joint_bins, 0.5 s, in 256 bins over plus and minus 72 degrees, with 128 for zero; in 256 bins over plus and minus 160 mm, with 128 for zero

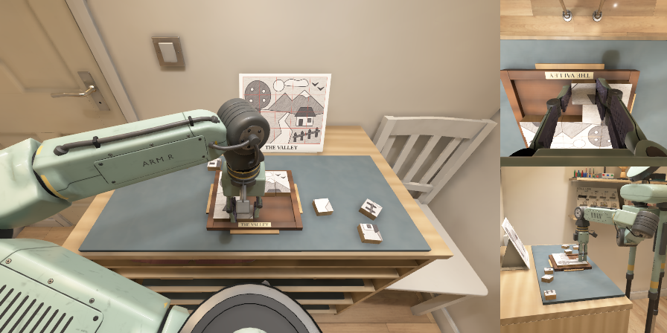R joints -79 109 67 140 -119 -89 -65, 503 13 49, 0 0 -100, 0 100 0, 42. Torso joints 596. Base. Head 0 45. Camera 237 0 468, 71 0 -70, 0 -100 0

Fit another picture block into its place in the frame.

136 132 127 127 129 121 121 97 127 128 128 128 128 128
